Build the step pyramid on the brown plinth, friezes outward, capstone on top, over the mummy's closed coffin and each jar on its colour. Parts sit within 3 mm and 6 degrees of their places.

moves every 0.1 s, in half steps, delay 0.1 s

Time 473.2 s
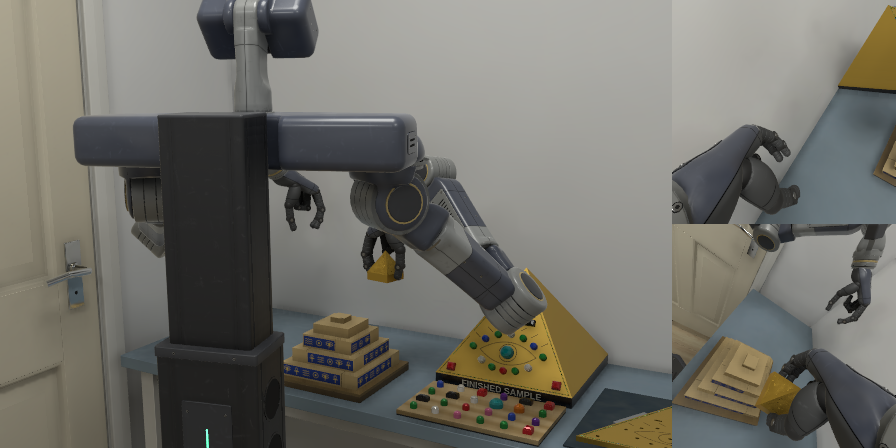C511 R521603649501600500425501566048t515514624i524577625m507576626r490543556l478542551e575601585 L481588712500600500416500446042t515482624i524425625m507425625r490460566l479461559e406581665

R421558504502480499500
R450546502503488501500
R475534500501494502500
R491520499
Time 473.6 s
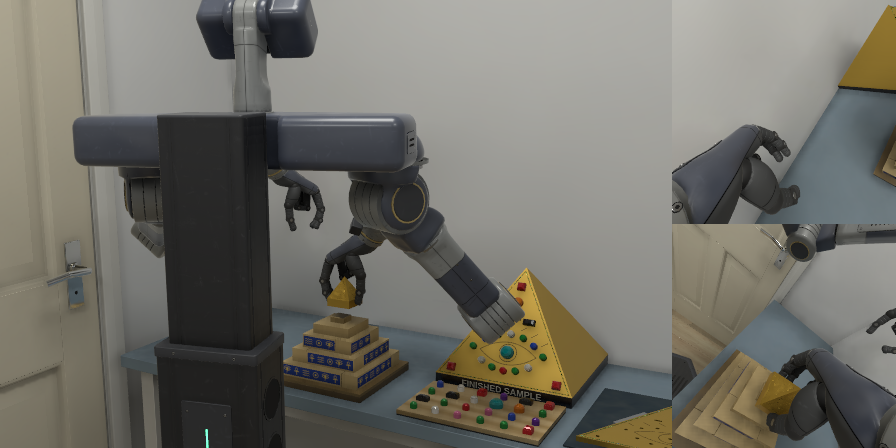C511 R503616650501600500415501553048t515514624i524577625m507576626r490543556l478542551e567606589 L481588712500600500416500447042t515482624i524425625m507425625r490460566l479461559e406581665

R499510498
hold
hold
hold
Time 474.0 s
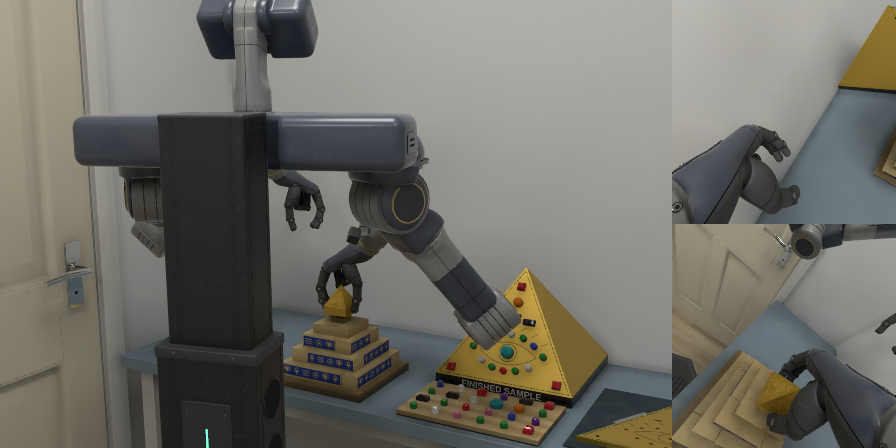C511 R502619650500600500415500552048t515514624i524577625m507576626r490543556l478542551e566608588 L481588712500600500416500447042t515482624i524425625m507425625r490460566l479461559e406581665

hold
hold
R499500498
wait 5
R501500497t502523496m499488496
hold
hold
Rt502525495m500487496
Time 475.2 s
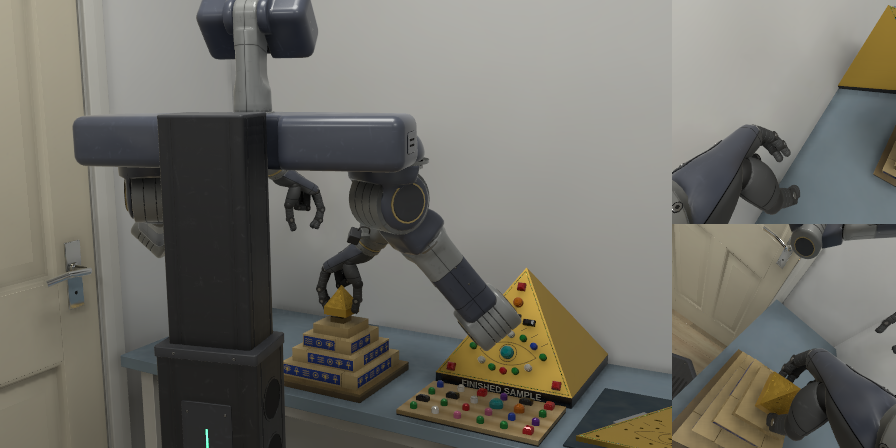C511 R502619650500600500415500552048t515514624i524577625m506576625r490543556l478542551e566608587 L481588712500600500416500447042t515482624i524425625m507425625r490460566l479461559e406581665

hold
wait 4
R499500496502498499500
R499504496501496497500
R497508499
